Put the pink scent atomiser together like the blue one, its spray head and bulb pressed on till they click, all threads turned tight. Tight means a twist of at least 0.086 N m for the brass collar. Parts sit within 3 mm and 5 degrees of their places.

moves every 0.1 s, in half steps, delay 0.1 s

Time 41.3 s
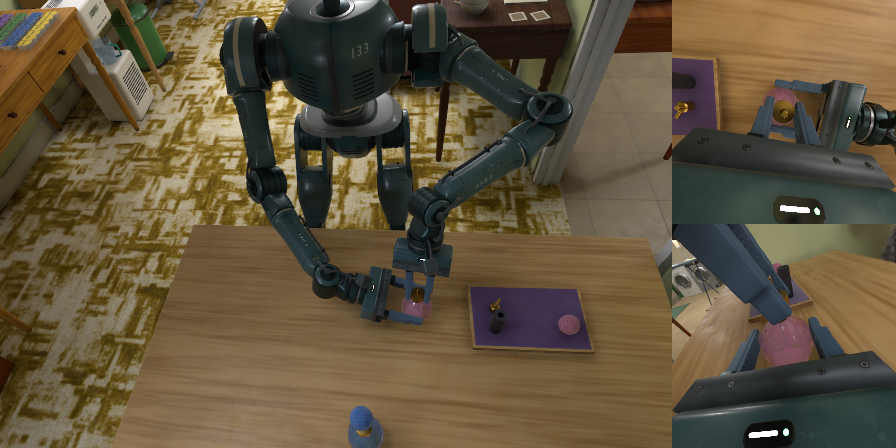C553 R524729362595521477477500403066e436706439 L522718361490592462403500525027e588659425

hold
hold
hold
L500502500504500500504
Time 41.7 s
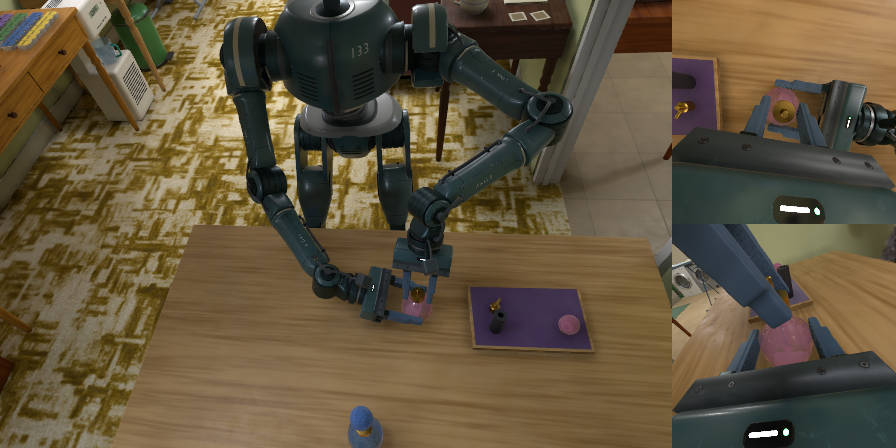C553 R524729362595520477477500403066e436706440 L522718361490592462403500525037e588659425

L501504502514500497500
L502504504524500494500
L500502504528500492500
L500502504529500491500
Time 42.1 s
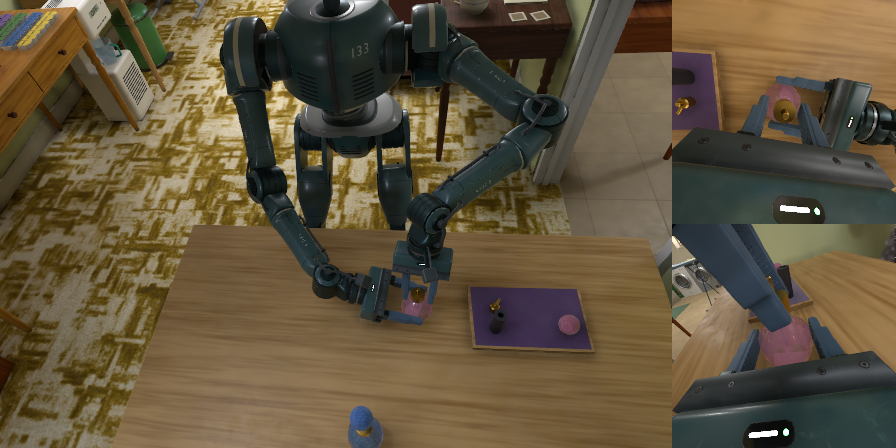C553 R524729362595520477477500403066e436706440 L522719362493596473403500525041e585659423

L500500504529500491500
L500500504528500494500
L500498504524500494500
L500500504518484495500
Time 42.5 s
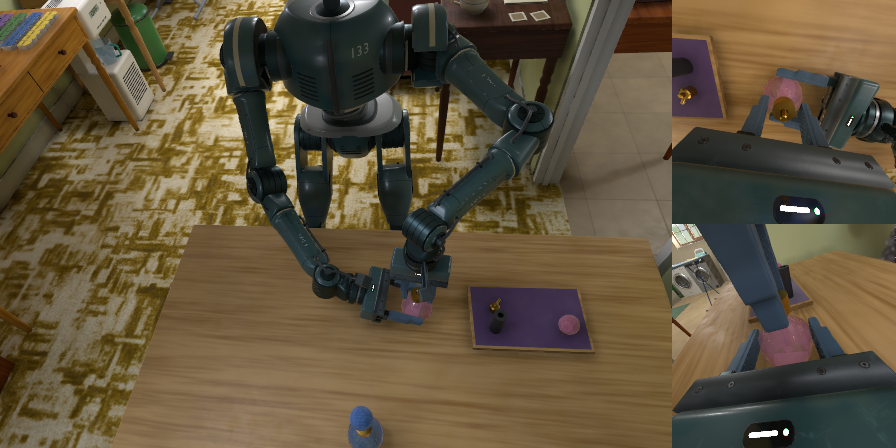C553 R524729362595520477477500403066e436706440 L522719363498600494403500525041e578658419

L501500502511442499500
L500502500504406500500e494496497
L500502500500392500500
L500498500500390500500
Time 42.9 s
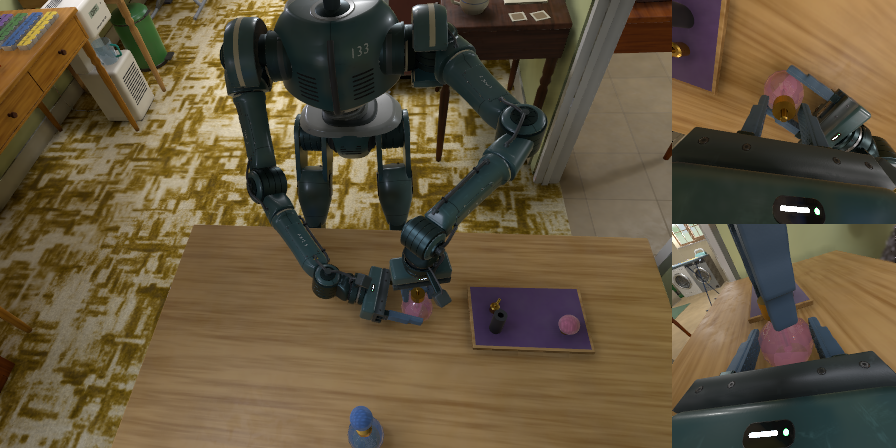C553 R524729362595520477477500403066e436707439 L522719363500600500405500469041e574658417

L502498499500388500500
L502500499500390500500e500500500
L500502500503388501500
L500502500503388501500
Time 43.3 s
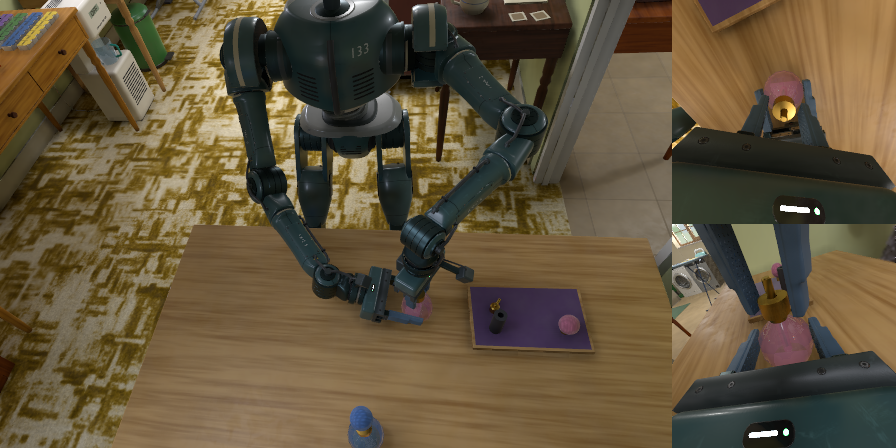C553 R524729362595521477477500403066e436706440 L522719363500600500456500410041e574658417

L500502500502390499500e501500502
L500498500500388500500
L498498501500390500500
L500500500500388500500e500500500
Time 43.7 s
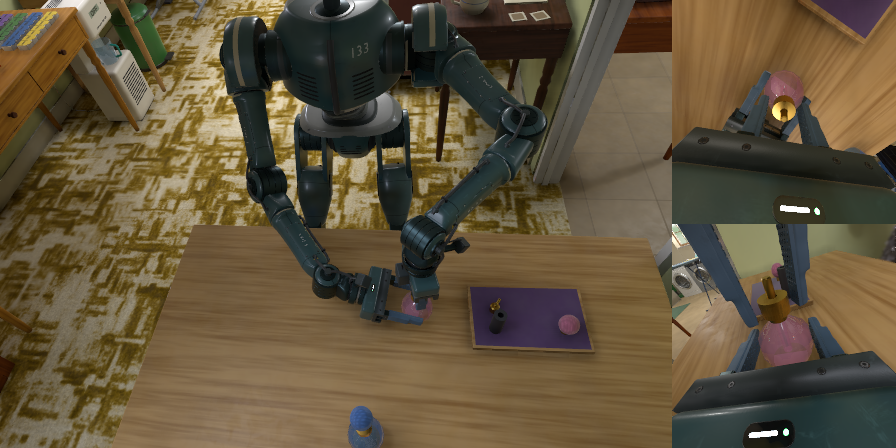C553 R524729362595520477477500403066e436706440 L522719363500600500533500406041e574659417

L500500500502388499500
L500498500501388502500
L500500500501390502500e499500498
L500500500501390502500
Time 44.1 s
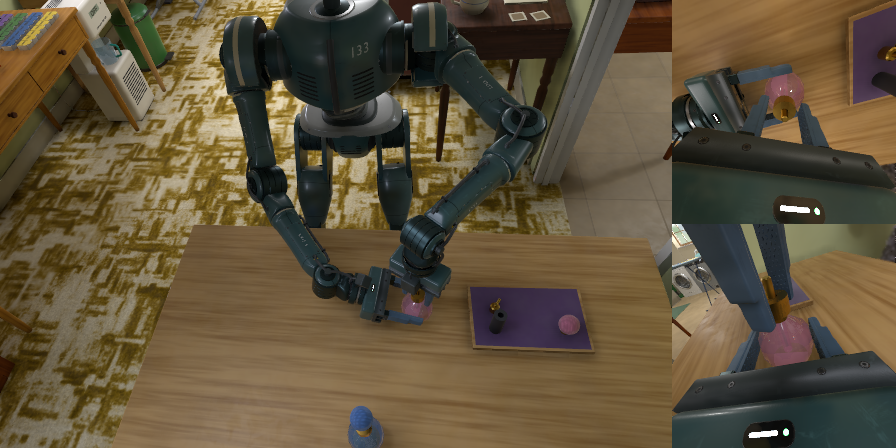C553 R524729362595521477477500403066e436706440 L522719363500600499591500458041e574659417

L500500500502390499500
L500500500502390499500e496498497
L500500500500388500500
L500500500501388502500
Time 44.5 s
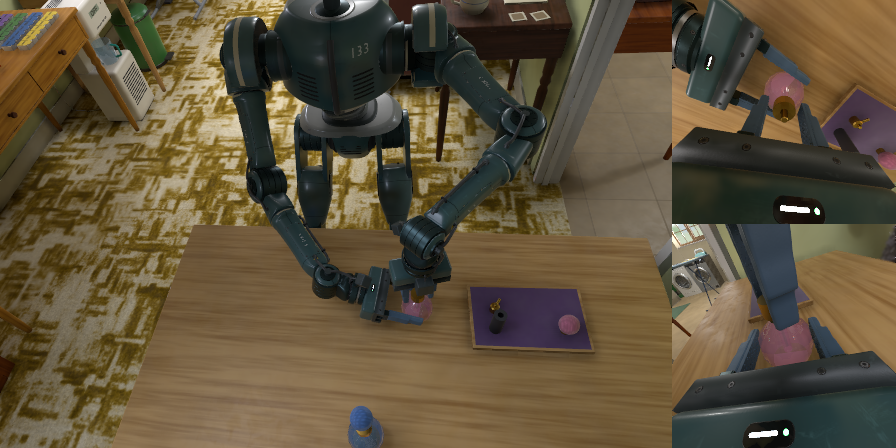C553 R524729362595520477477500403066e436706440 L522719363500600500596500527041e574659417

L500500500501388502500e500502500
L500500500502390499500
L500500500502388499500
L500502500500406500500e499498498
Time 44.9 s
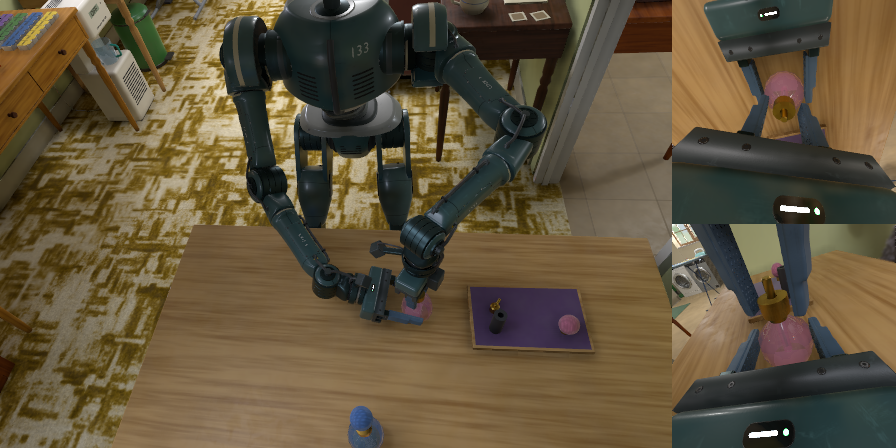C553 R524729362595521477477500403066e436706439 L522719363500600500548500588041e574659417

L500500500500446500500
hold
hold
hold
